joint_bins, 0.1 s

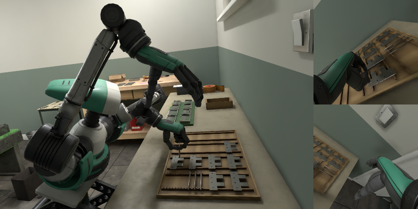R joints 160 49 -79 65 -92 109 -164, 554 -350 1174, -1 0 -100, 100 0 -1, 96, tips 15 -12 123, 21 106 124, 4 106 125, -13 107 122, -28 104 102. L joints 137 20 -87 113 66 -91 92, 527 -62 905, 19 -4 -98, -98 3 -19, 0, tips 18 -38 106, 19 -53 108, 7 -44 65, -10 -41 59, -21 -41 53. Torso joints 61. Base. Camera 621 -866 1304, -19 95 -25, 98 17 -13

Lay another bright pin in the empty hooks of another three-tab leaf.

129 127 128 127 128 128 128 255 128 128 128 128 128 128 128 128 128 128 128 128 128 128 128 129 145 130 141 130 130 124 0 128 128 128 128 128 128 128 128 128 128 128 128 128 128 128 127 128 128 128
